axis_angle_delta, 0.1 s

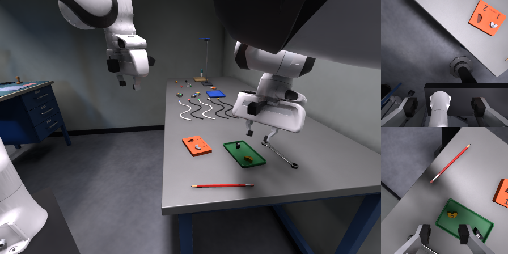R 648 -57 113, -41 0 -91, 0 100 0, 41. L 456 324 245, 0 0 -100, 0 -100 0, 80. Camera 167 -243 366, 65 63 -43, 69 -72 -2

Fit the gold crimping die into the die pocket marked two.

right position: 0.1 1.7 -3.7; rotation: 0.04 1.00 0.00 4.6
left rotation: -0.58 0.80 -0.16 0.1
